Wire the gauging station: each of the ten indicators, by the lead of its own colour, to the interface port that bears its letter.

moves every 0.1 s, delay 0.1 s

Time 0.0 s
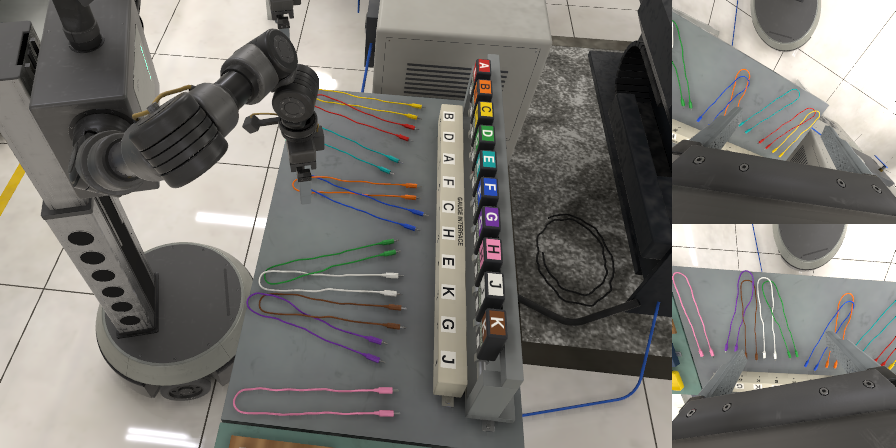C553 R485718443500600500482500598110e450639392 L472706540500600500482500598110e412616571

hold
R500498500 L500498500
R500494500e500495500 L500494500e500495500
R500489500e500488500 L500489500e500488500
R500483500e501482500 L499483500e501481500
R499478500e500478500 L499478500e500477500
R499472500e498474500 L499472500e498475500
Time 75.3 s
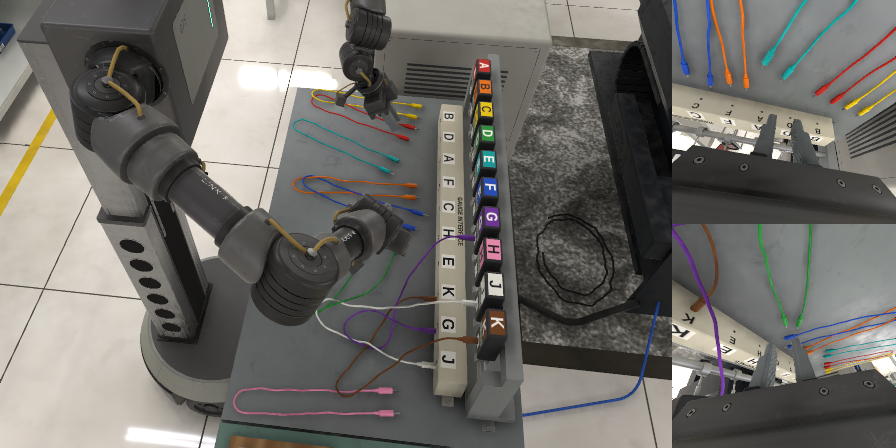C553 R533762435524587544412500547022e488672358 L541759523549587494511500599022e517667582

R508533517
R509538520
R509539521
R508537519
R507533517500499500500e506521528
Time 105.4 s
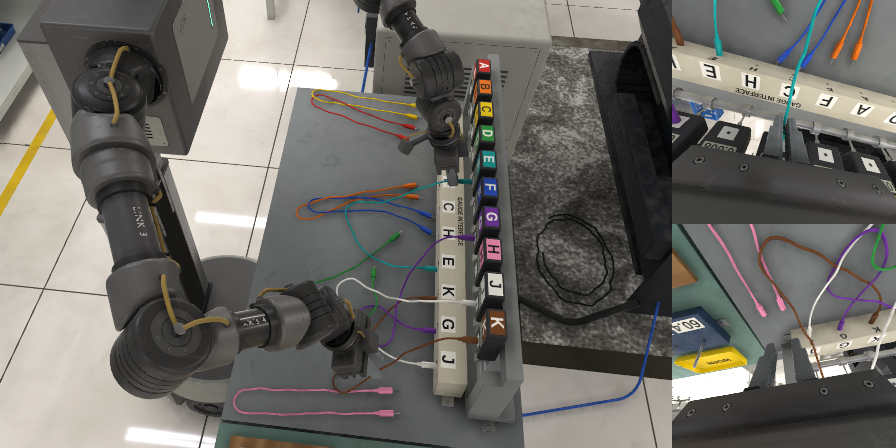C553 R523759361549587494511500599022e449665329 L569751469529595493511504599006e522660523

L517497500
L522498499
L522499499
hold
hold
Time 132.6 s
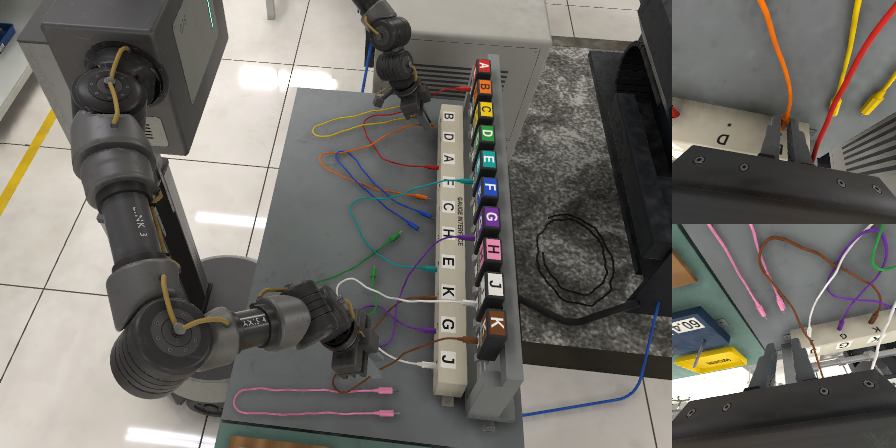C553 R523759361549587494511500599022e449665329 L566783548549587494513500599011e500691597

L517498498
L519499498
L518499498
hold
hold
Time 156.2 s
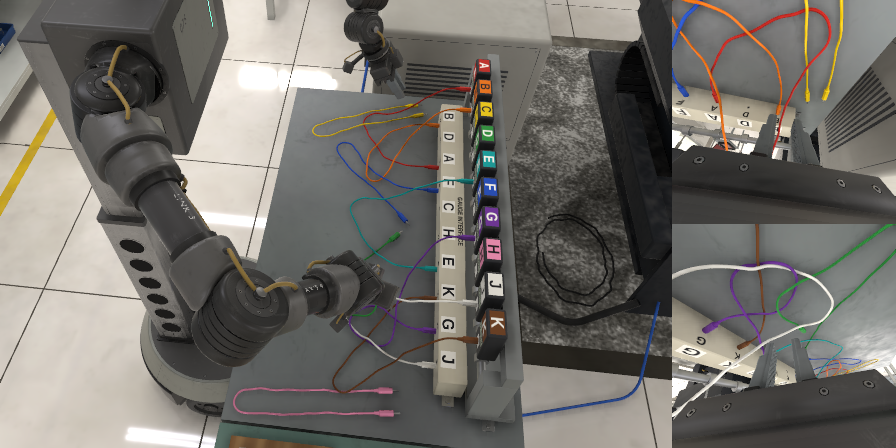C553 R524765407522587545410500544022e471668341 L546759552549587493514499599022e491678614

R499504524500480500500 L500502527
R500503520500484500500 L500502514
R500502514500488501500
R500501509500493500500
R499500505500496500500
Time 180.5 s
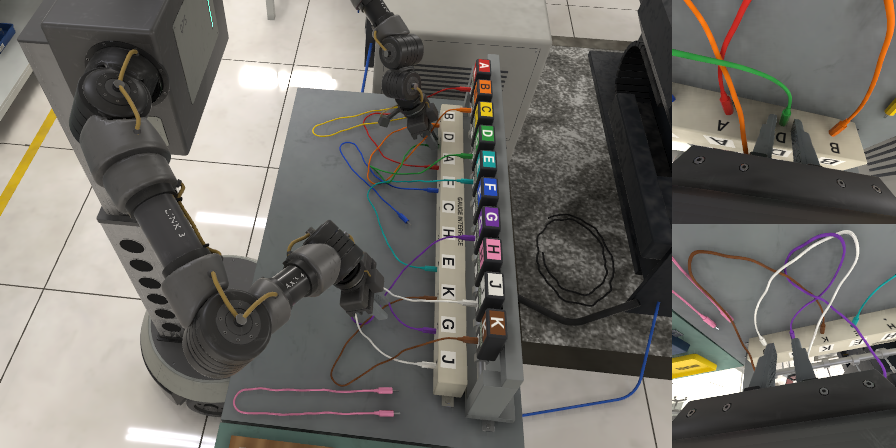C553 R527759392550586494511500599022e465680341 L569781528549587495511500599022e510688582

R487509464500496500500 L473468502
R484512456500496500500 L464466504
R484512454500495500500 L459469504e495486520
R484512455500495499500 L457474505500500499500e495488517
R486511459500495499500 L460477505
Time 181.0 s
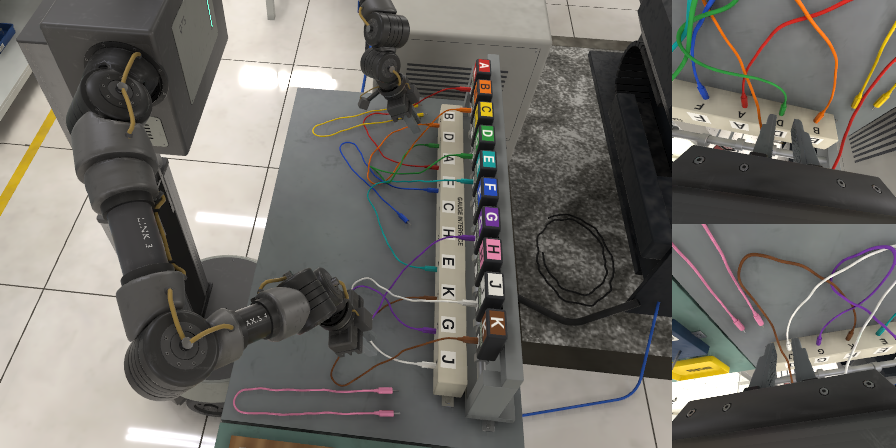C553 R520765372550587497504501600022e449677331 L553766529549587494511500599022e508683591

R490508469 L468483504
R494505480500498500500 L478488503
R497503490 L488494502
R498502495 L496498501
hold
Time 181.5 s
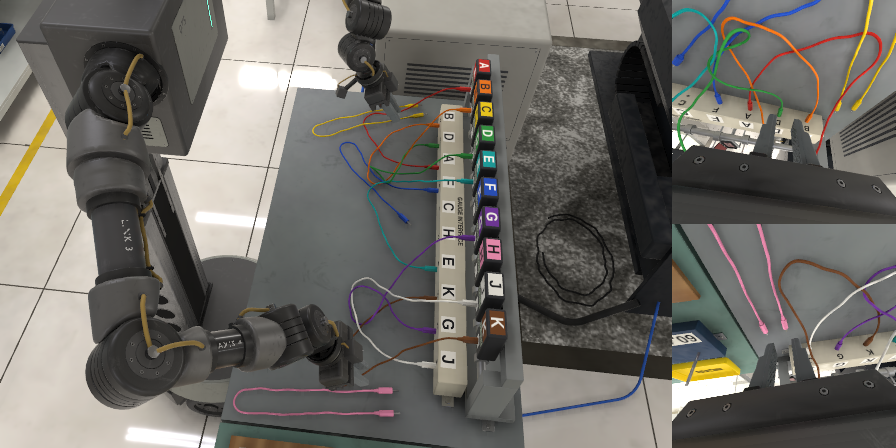C553 R516768361551586500500500600022e439674328 L542759531550586494511500599022e506680595

hold
hold
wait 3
R501500501 L500500499
hold
hold
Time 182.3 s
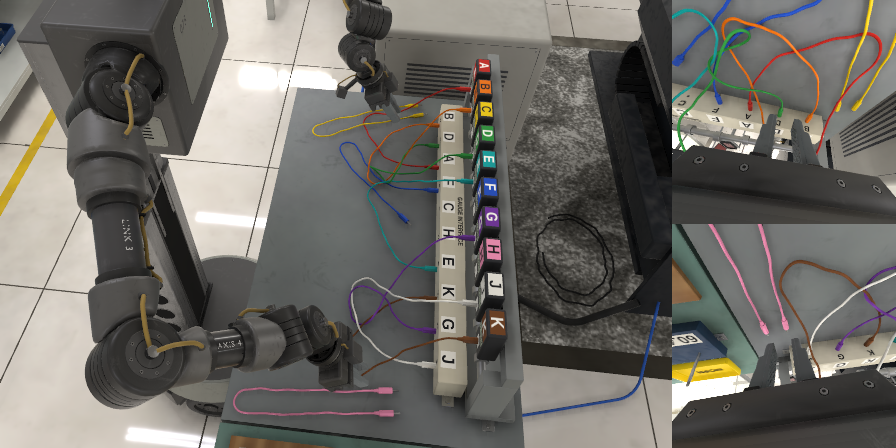C553 R516768361550586500500500600022e438674327 L542759530550587495511500599022e507680595

hold
R504507501
R508515501
R514527502e518516510
R518534502
R520537502
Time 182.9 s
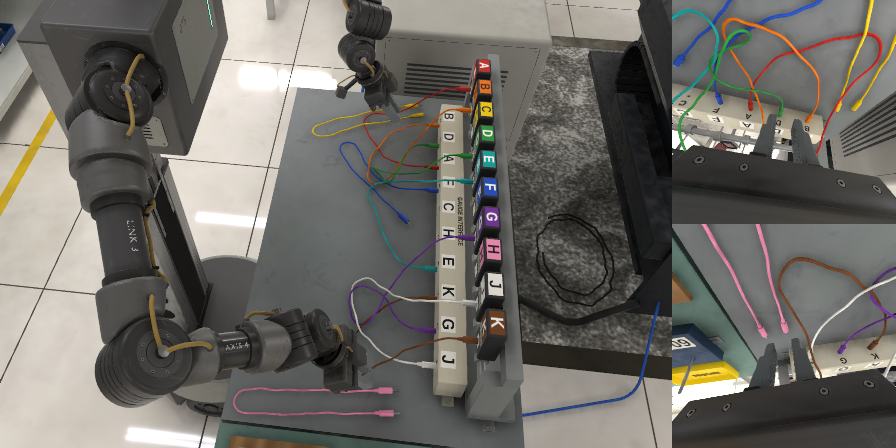C553 R519773361550586500500500600022e442677329 L542759530550586495511500599022e507680595

R518534502
R514526501500500500500
R510519501
R505510500
R503504500
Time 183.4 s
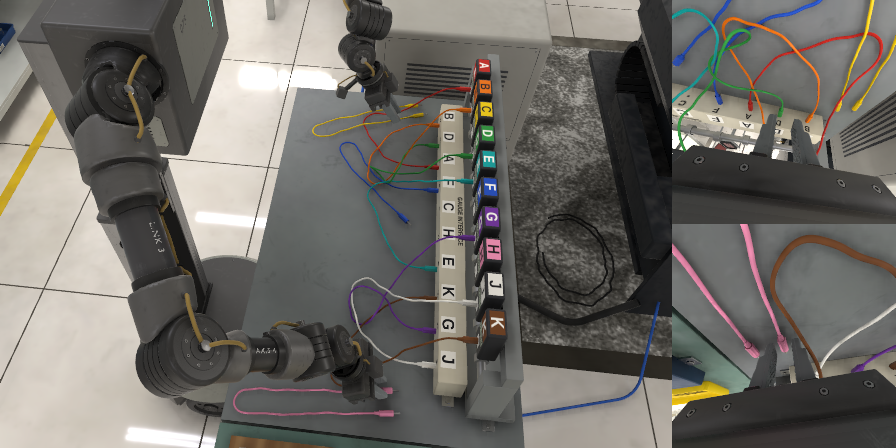C553 R527788362550587500500500600022e450687336 L542759530550587495511500599022e507680595

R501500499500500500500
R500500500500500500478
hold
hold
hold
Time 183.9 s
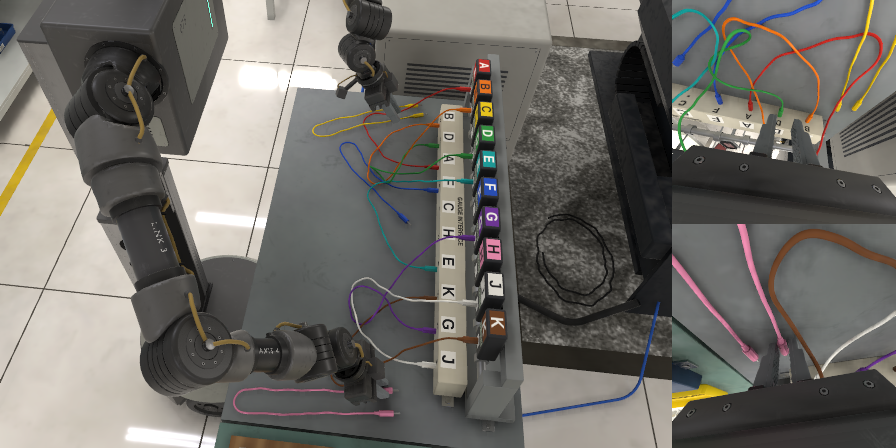C553 R528789362550586500500500600011e451688337 L542759530550587495511500599022e507680595

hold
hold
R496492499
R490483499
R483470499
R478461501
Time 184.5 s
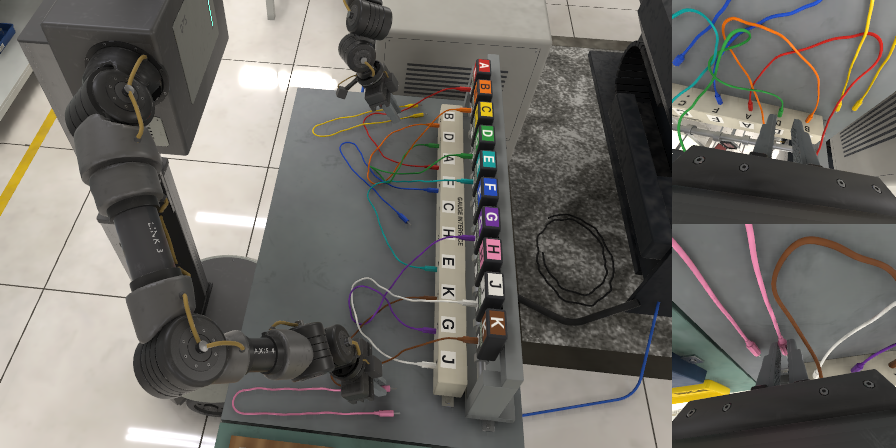C553 R525785362550586500500500600011e449686335 L542760530550587495511500599022e507680595

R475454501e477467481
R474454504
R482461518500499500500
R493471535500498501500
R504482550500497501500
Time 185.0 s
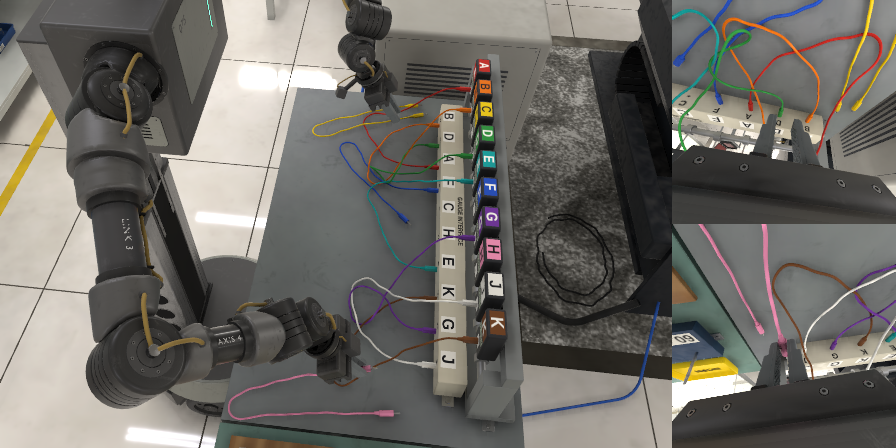C553 R515765366551586500499500600011e439673327 L541759530550586495511500599022e507680595

R511490557
R514494558500498500500
R514494559500498500500e547515524
R513495558500497500500e549513528
R513494559e553512533
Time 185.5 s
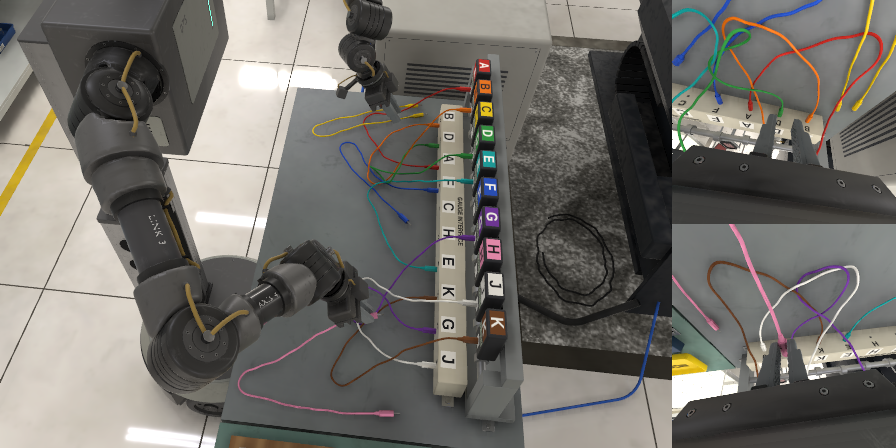C553 R520760392550587502495500600011e455679335 L542759530550587495511500599022e507680595

R513495558500498500500e552512538
R513494558500498500500e552509543
R514495558500497500500e550507549
R513494559e549505552
R513495559500498501500
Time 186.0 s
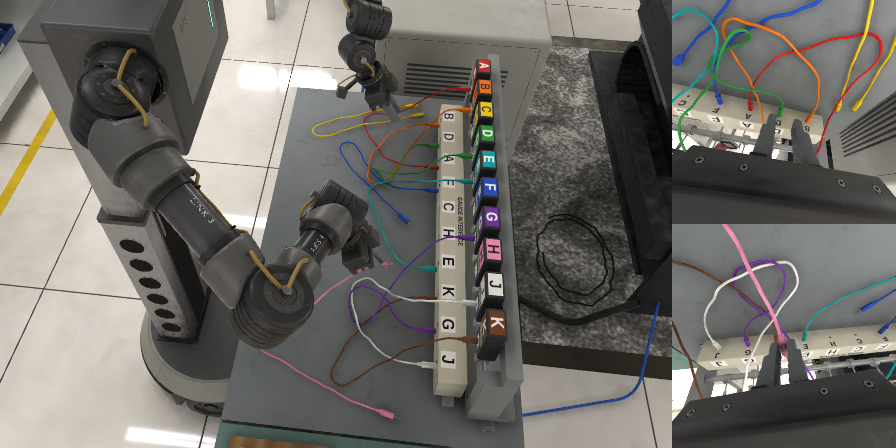C553 R526758420550586504491500600011e479684353 L542759530550587495511500599022e507680595

R513494558500498500500
R513495557500498500500e535499557
R515498555e531496556
R520513544500503500500e521503549
R525529529500508500500e509515539
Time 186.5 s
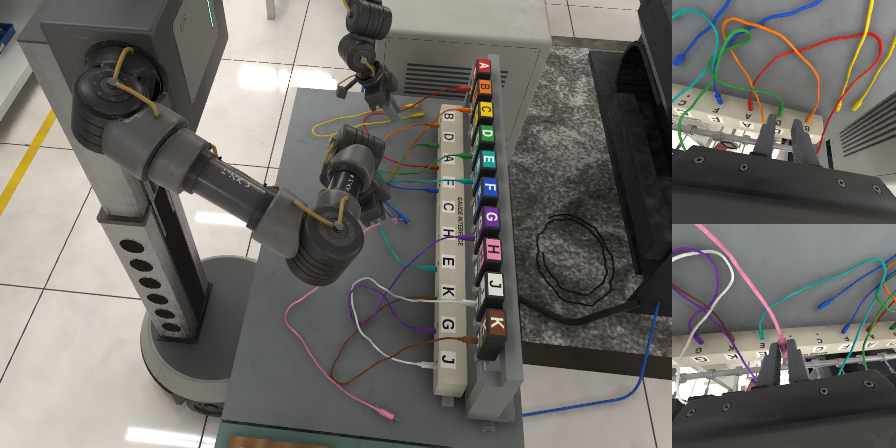C553 R533756447550586506489500599011e498684380 L542759530550587495511500599022e507680595

R528542512500513500500e499523528
R529547501500514500500e495524522
R528547495500512500500e495520517
R526542495501509499500e496516515 L500500500
R523528496501505499500
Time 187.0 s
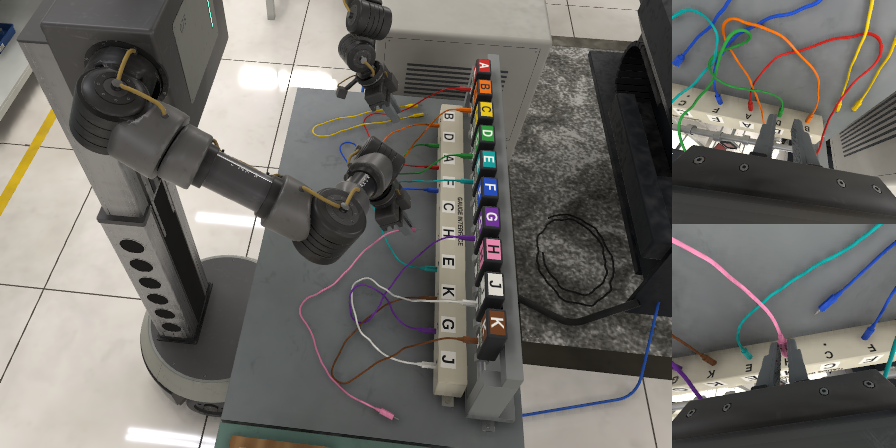C553 R547776452550587496508501600011e499693395 L542759530550587495511500599022e507680595

R518515496
R512505497
R506503498500500500500
hold
hold
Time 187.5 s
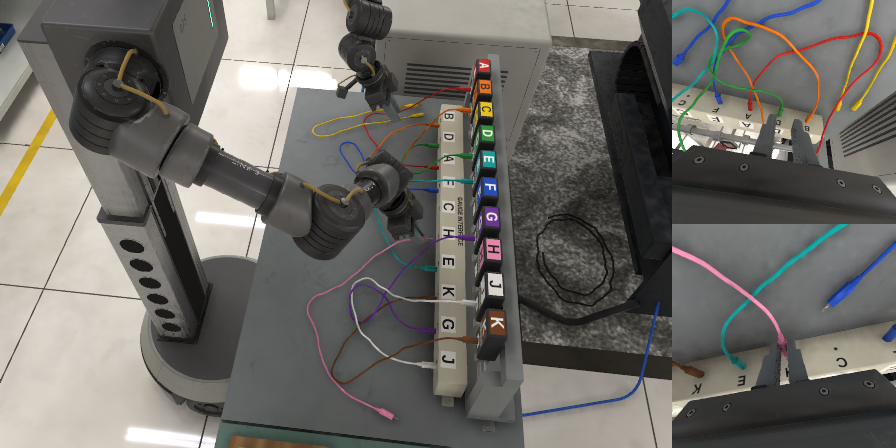C553 R553782451550586495511500599011e499695399 L542759530550587495511500599022e507680595

hold
R500500499500500503500
R500500499501501507500
R501500499501501511500
R500500499501501513500
R500500500501500511500
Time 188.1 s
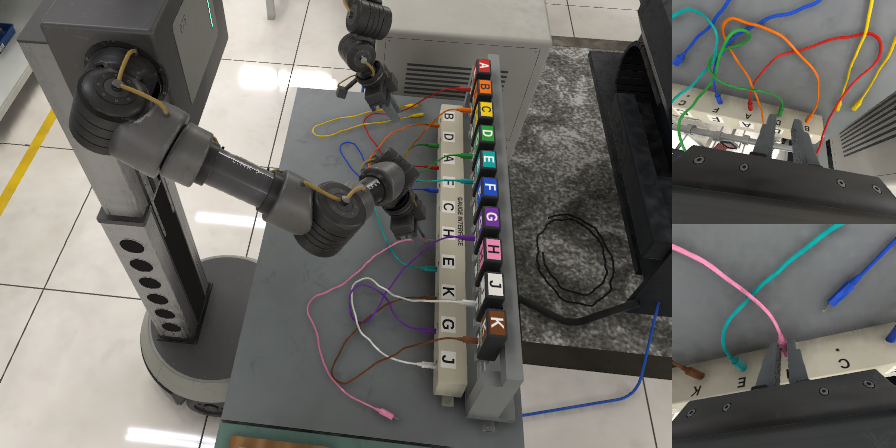C553 R553782450543590495512500599011e499694401 L542759530550587495511500599022e507680595

R499499500501500508500
hold
R499500500500500503500
hold
R500500500
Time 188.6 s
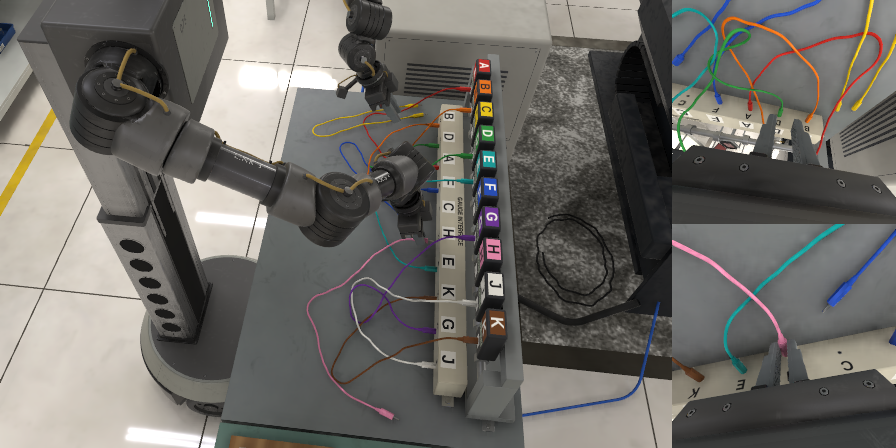C553 R553782450532595496512500599011e501693404 L542759531550587495511500599022e507680595

hold
hold
hold
R505499499
R511499499
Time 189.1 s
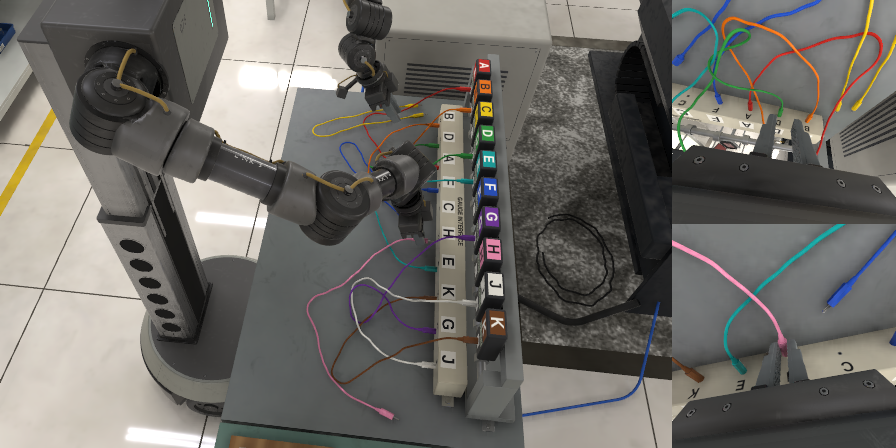C553 R553782450531595496512501599011e501693405 L542759531550587495511500599022e507680595

R516498499
R517499499
R517498498500501499500
R517498498
R517498498
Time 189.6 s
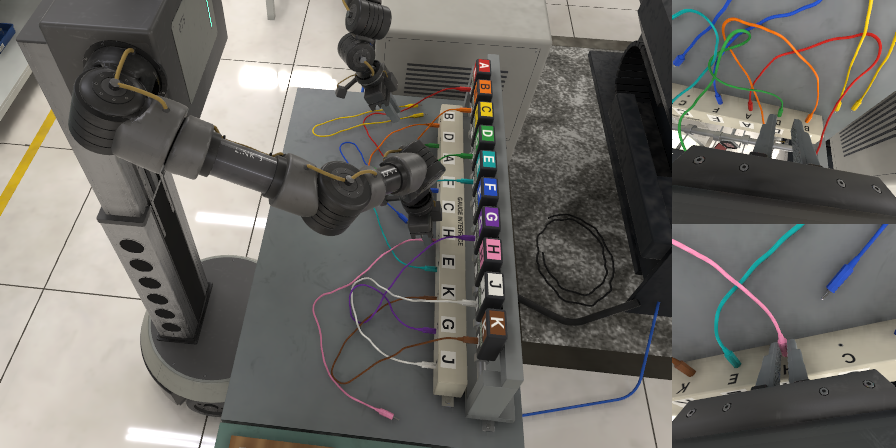C553 R558782450529596496512501599011e502692409 L541759531550586495511500599022e507680595

hold
hold
hold
R506498499
R501498499500500496511e500498490
R500498500
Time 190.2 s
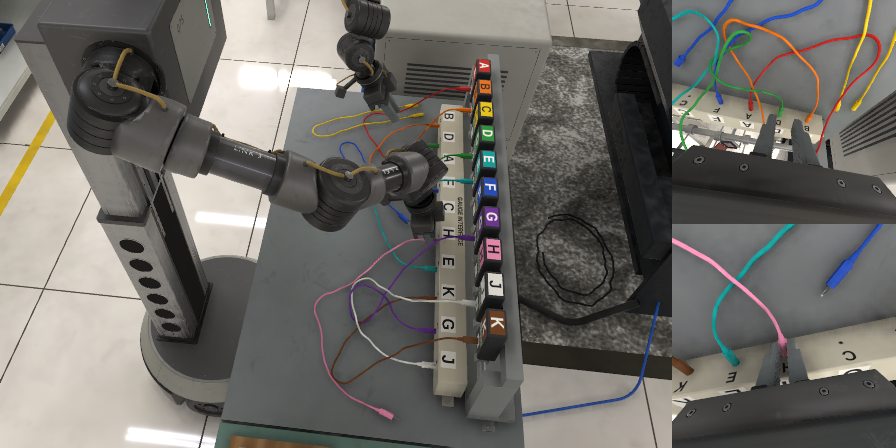C553 R559782450529596496512501599011e502691410 L541759531550586495511500599022e507680595

R500498500500500498500
hold
hold
hold
hold
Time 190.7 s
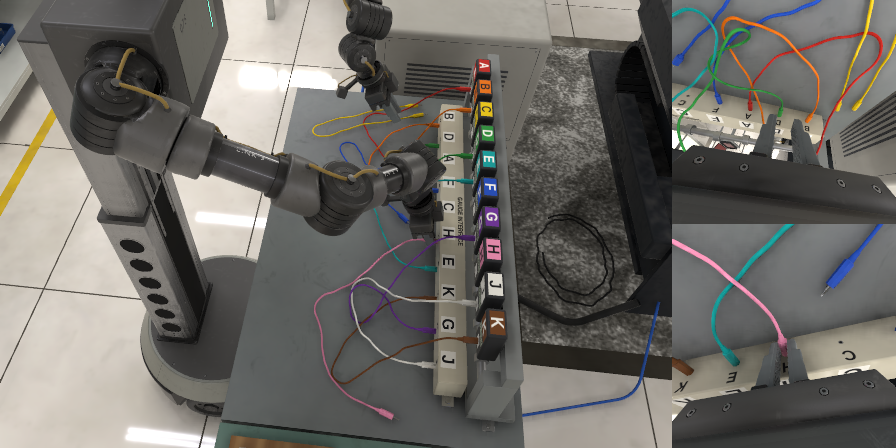C553 R559782450531595496512500599011e502691409 L542759531550587495511500599022e507680595

hold
hold
hold
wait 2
R500501499
hold
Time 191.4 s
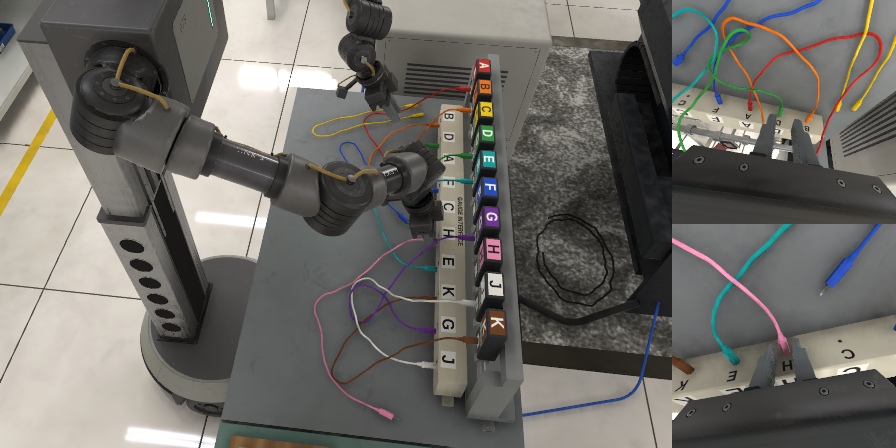C553 R559781450531595496512500599022e502691408 L542759531550587495511500599022e507680595

R499501500
hold
hold
R500500500
R498496500500500499500 L500500504
R494488500500499497500 L501500510
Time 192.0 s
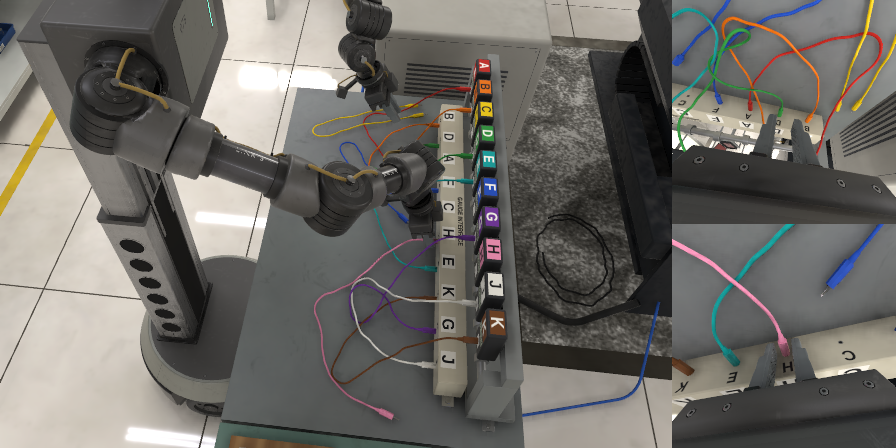C553 R559782450531595496512500599022e502691408 L542759531550587495511500599022e507680595

R487477501500497495500 L502500520
R480466502500495493500 L503499528
R476458503499495492500e500488471 L502499530
R474454503499495491500e502484476 L502499525
R474456498499495491500e501484478 L501500516
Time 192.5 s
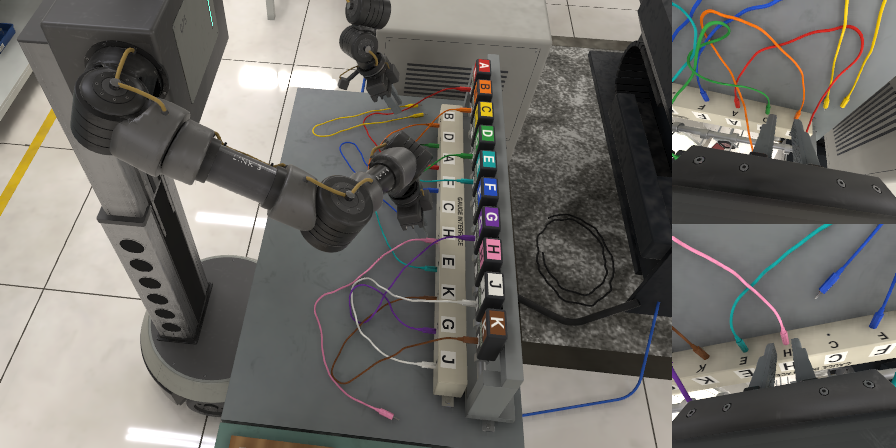C553 R552770450540592498507500600022e502688397 L543759540550587495511500599022e501678604

R473462486499497492500e499484474
R475474470499500494500e498480470
R478491455500504497500e492484462
R482503445500507499500e485492456 L500499499
R484508441500508500500
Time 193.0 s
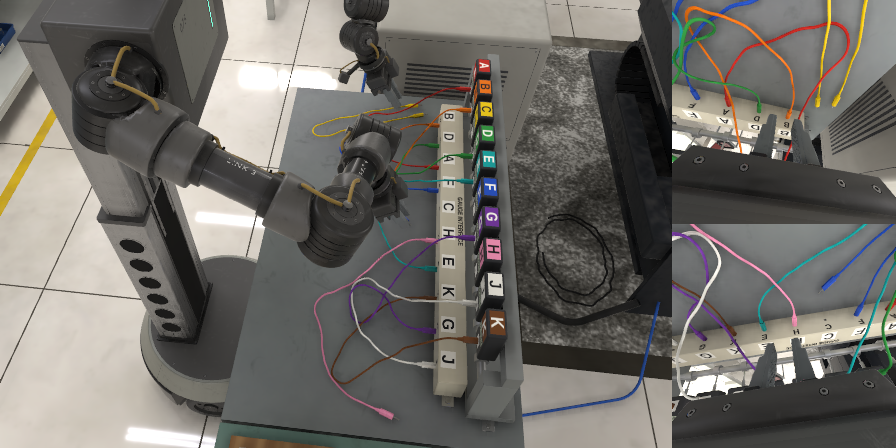C553 R540755442551586498504500600022e501680384 L543760544550587494511500599022e498677608

R484508440500508501500
R484508441500508501500
R484509442500508500500
R484509442499508500500
R484508442500508500500
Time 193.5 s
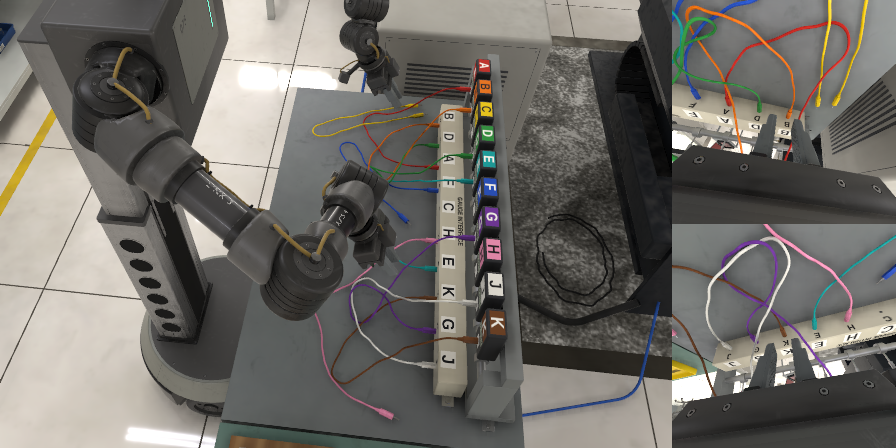C553 R533759414550586492517500598022e488680361 L543759544550587494511500599022e498677608

R484508442500507500500
R484508442500507500500
R484508441500508500500
R484508442500508500500e457490469
R484508441500508500500e458488472
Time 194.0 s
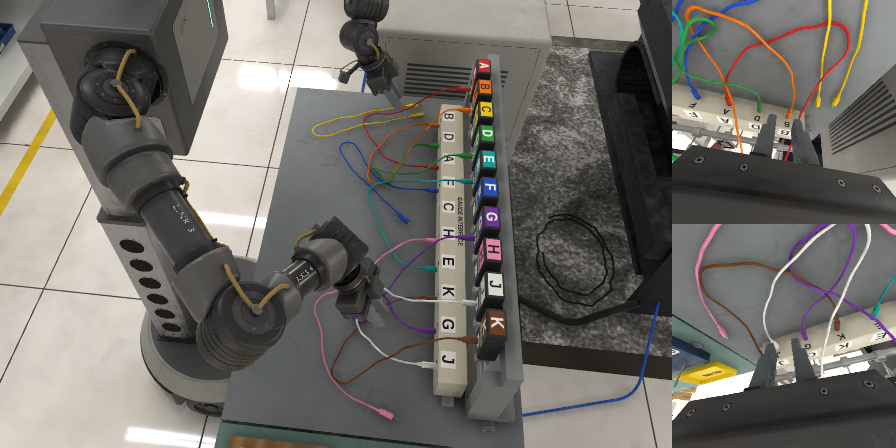C553 R525763386548587485530500596022e467679342 L543759544550587495511500599022e498677608

R484507444500507500500e461488477
R485507446500507500500e463489479
R488506456500506499500
R491504468
R495502481500502500500
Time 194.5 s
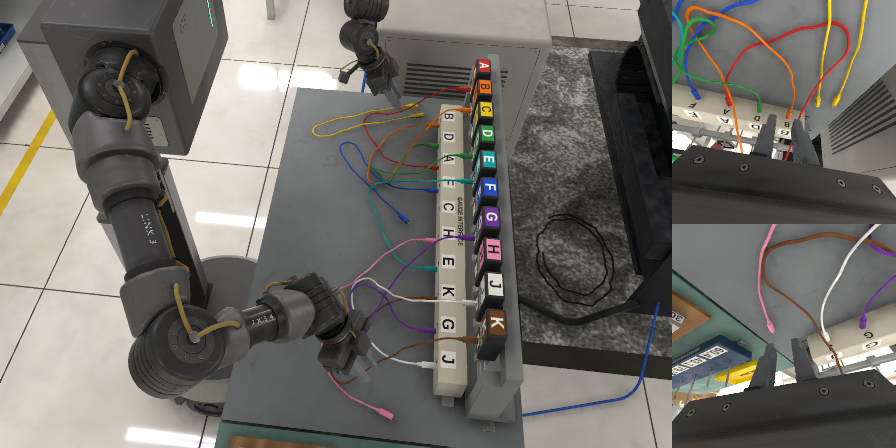C553 R518766360546587480541500591022e450674331 L543759544550587495511500599022e498677608

R497501491
R499501497500501500500
hold
hold
hold
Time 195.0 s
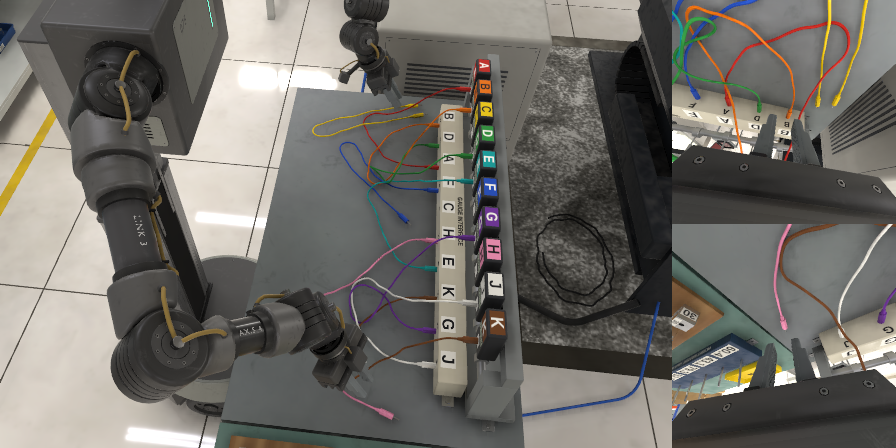C553 R517767355546586479543500590022e446673330 L543759544550587495511500599022e498677608

hold
hold
R500499500
hold
R500499500
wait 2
R504508499
R508517497
R513529494
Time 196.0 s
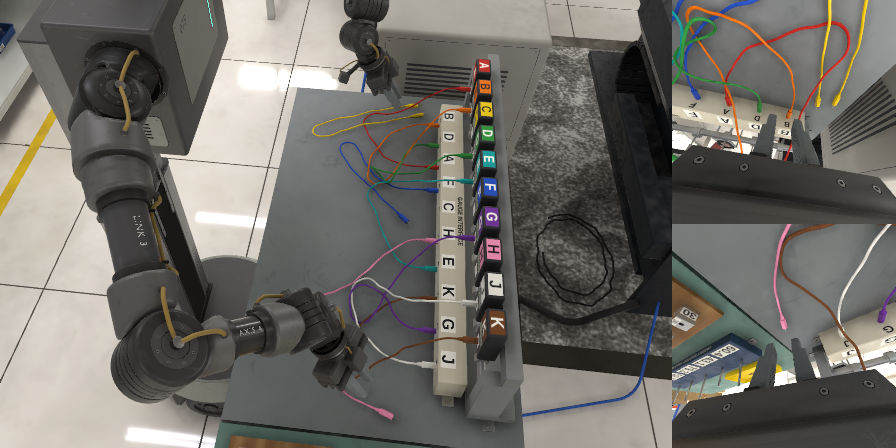C553 R517767355546586479543500590022e446674330 L543759544550587495511500599022e498677608

R517535492499500500500
R518538491e518520514
R518535492
R515528493
R511521496
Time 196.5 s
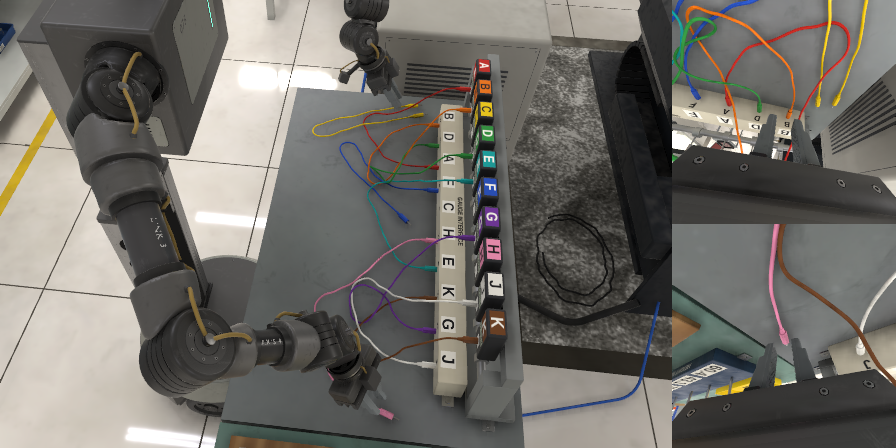C553 R525783351545586478543501590022e453682335 L543759544550587495511500599022e498677608

R505512497
hold
hold
R500499500500500500478
hold
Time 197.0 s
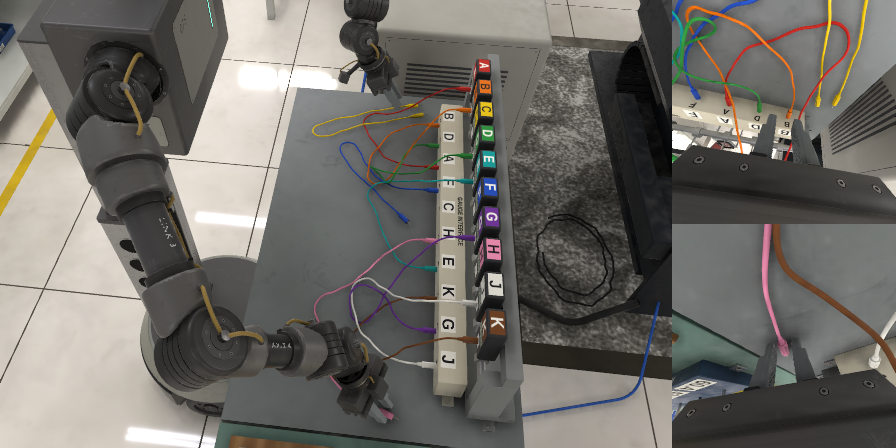C553 R528789350546586478543501590022e456686338 L543759544550587495511500599022e498677608

hold
hold
hold
hold
R495491502
R490481505
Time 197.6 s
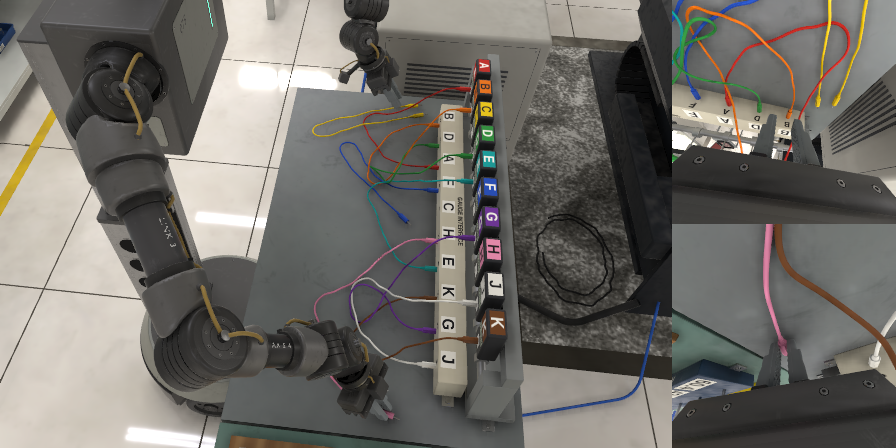C553 R528789350545586478543501590010e456686338 L543759544550587495511500599022e498677608

R483468507
R479459510
R476452512e482472483
R478451517e488473487
R488457528500497501500
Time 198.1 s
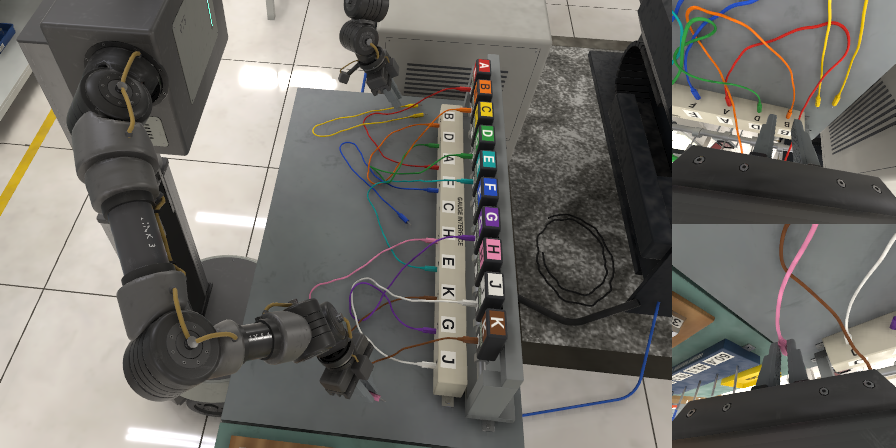C553 R519771354546586478543500590010e449677332 L543759544550587495511500599022e498677608

R503464540500494501500
R516474550500492501500
R524480555500491500500
R527483557500491500500e551502527
R528483557500491500500
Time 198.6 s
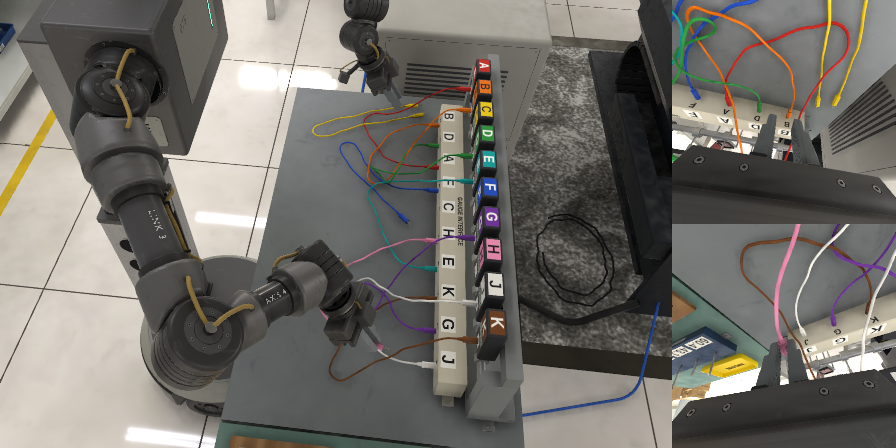C553 R523757375548586483533500594010e457673334 L543759544550587495511500599022e498677608

R527483557500491500500
R526484557500491500500
R527483556500491500500
R530485553500491500500
R538490542500492500500e533495534
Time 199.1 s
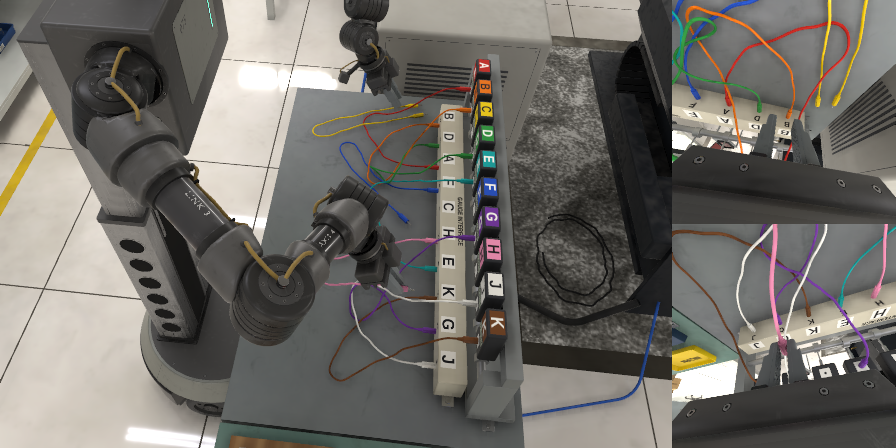C553 R536749402550586490518500598010e480674350 L543759544550587495511500599022e498677608

R547496528500494500500e526495530
R553501512
R551505501
R540505495
R528502495
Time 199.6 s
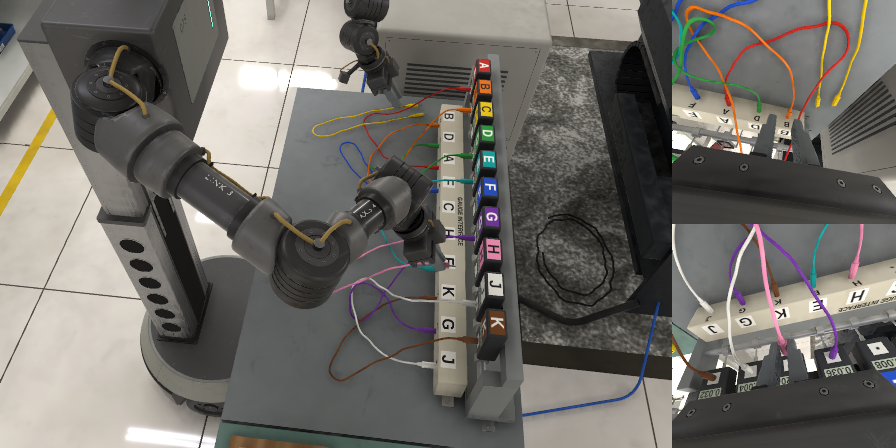C553 R558748411550586494512501599010e492672364 L543759544550587495511500599022e498677608

R515500497
R507500498
R502500499
hold
hold
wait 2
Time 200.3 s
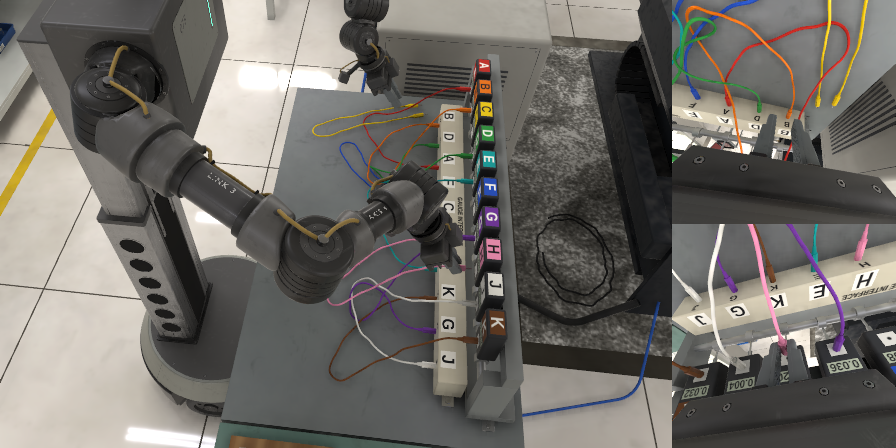C553 R564749410550586494512500599010e494673366 L543759544550587495511500599022e498677608

R499500499
hold
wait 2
R505500499
R511500498
R515499498
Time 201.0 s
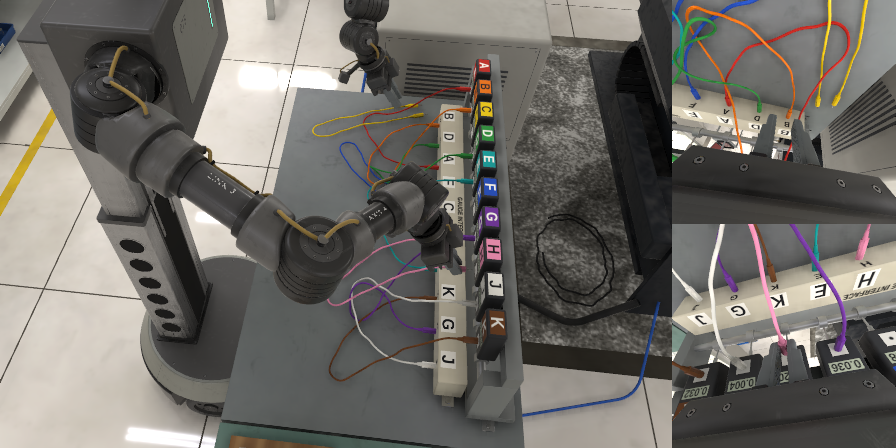C553 R564749410550586494512500599010e494673366 L543759544550587495511500599022e498677608

R516499498
R517499498
R517498497e506496508
R514499498e505495506
Re502497502
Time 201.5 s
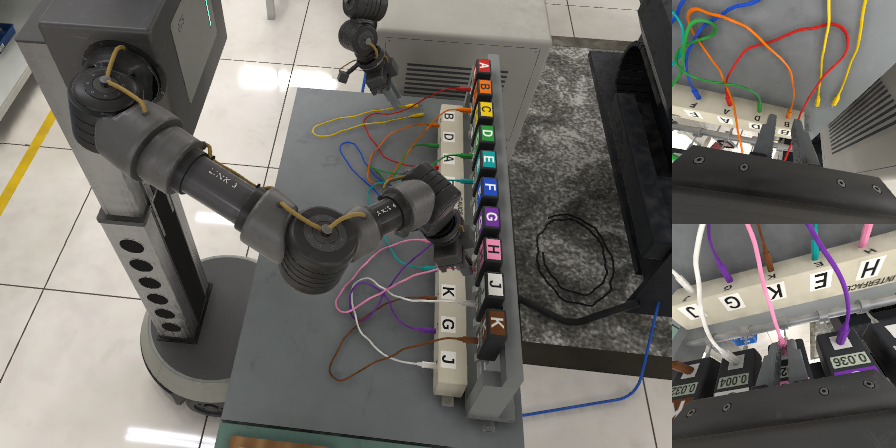C553 R569749409548587494511500599011e496672369 L543759544550586494511500599022e498677608

hold
hold
hold
R506499498
R501499499500500497511
R500499499
